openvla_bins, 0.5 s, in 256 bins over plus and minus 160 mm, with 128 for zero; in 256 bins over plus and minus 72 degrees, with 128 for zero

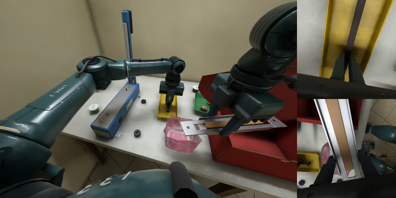R 191 65 272, 0 76 64, 10 64 -76, 49. L 111 21 543, 0 77 64, 98 12 -15, 11. Base. Head 14 40. Camera 405, 0 -76 -65

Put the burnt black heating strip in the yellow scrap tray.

128 128 128 128 128 128 92 128 141 138 128 128 128 1 128 128 128 128 128
